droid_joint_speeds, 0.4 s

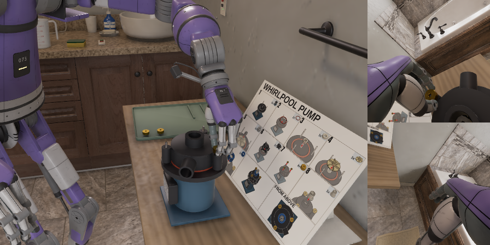R joints 16 27 25 130 36 -94 1, 392 -345 221, 0 0 -100, 100 0 0, 96, tips 15 -12 123, 21 106 124, 4 106 125, -13 107 122. L joints 104 28 -101 77 78 -39 15, 610 43 205, 0 0 -100, -76 65 0, 18, tips 16 -29 124, 23 -63 125, 6 -63 125, -10 -42 56. Torso joints 469. Base. Camera 828 -571 596, -40 80 -45, 89 45 1

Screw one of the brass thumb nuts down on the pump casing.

[0.01, 0.01, 0.00, 0.01, 0.01, -0.01, 0.01, 0.00, 0.000, 0.000, 0.000, 0.000, 0.000, 0.000, 0.000, 0.000, 0.000, 0.000, 0.000, 0.000, -0.31, -0.27, 0.71, -0.84, 0.98, -0.78, -2.46, 0.97, 0.001, 0.004, 0.001, 0.002, -0.005, 0.001, 0.000, -0.003, 0.001, 0.000, 0.000, 0.000, -0.003, 0.000, 0.000, 0.000]
